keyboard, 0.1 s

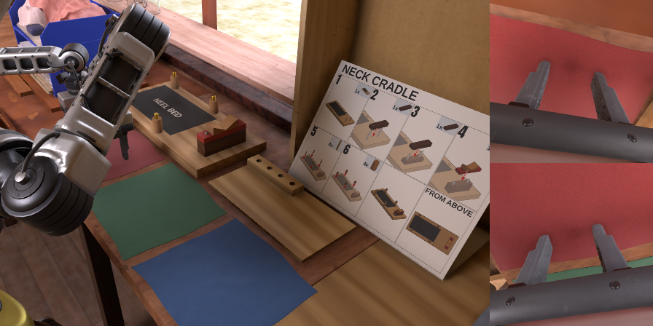R -320 600 913, 0 100 0, 81 0 59, 50. L -416 600 1045, 0 100 0, 81 0 59, 51. Base. Camera 1517, 1 56 83, 100 -1 0

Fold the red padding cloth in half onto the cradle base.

R> f2 L> f3
